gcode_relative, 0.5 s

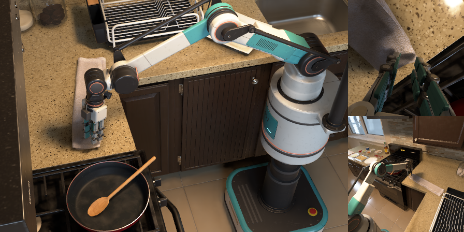R 876 17 984, 15 9 -98, -53 85 -1, 30. Camera 892 1272 2446, -17 -65 -74, -97 25 1

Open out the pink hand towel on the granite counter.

G91 G1 X-4.3 Y21.2 Z-22.4 A0.9 B-0.4 C-0.6 S30.0
